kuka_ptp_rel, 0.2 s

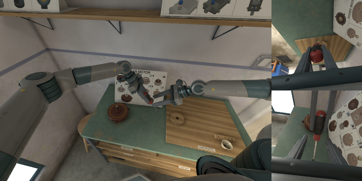R joints 80 81 -105 126 -80 22 -32, 507 -271 1070, 39 68 -62, 87 -49 0, 60. L joints 84 2 -94 80 -70 60 -49, 531 -231 1081, -28 -49 -82, 87 -49 0, 33. Torso joints 862. Base. Camera 134 -29 1590, 68 -21 -70, -29 -96 0

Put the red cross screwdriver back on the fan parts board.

R: PTP_REL {A1 -0.70, A2 -1.99, A3 -0.47, A4 -0.59, A5 -3.71, A6 -1.33, A7 3.61}
L: PTP_REL {A1 0.05, A2 -0.05, A3 -0.04, A4 0.06, A5 -0.04, A6 -0.04, A7 0.13}
L: GRIP(22.8)
